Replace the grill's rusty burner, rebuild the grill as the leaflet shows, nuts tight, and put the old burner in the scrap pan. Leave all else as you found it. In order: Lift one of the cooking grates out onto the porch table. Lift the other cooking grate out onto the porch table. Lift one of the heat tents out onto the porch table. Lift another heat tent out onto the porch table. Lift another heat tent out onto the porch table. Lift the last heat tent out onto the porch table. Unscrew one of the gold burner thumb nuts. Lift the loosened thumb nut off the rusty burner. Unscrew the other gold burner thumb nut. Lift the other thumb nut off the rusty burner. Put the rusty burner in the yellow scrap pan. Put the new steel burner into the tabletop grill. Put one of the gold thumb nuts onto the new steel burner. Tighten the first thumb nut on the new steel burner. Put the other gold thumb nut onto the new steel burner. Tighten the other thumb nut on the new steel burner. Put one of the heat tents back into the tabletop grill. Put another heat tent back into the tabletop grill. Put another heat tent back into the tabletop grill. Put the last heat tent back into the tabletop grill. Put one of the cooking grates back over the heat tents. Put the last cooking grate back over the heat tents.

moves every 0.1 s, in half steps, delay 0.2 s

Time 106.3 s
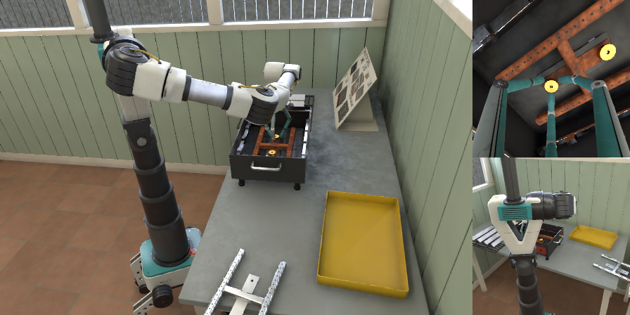C535 R526704579500600500401500487033t500477699i520512700m480512699e506621493

R498498500498670500500
R498498500500670500500
R498498500500668500500
R498498500500660500500t500502501i498499500m501499501
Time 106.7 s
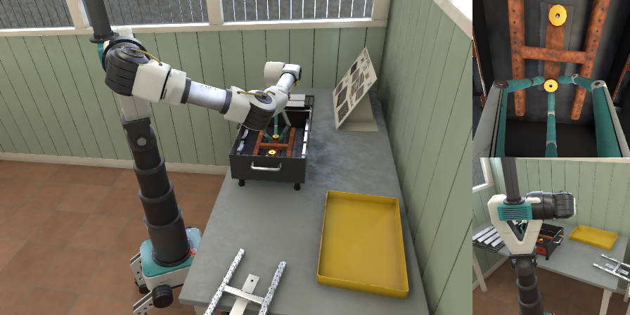C535 R526704580500600500428500569033t500477699i520512700m480512699e504625494

R498498500500618500500t500507501i496497500m506496501
R498498500498570500500t500505500i496497500m509495500
Rt500501500i496497500m505497500
Rt500500499i495498500m500500499
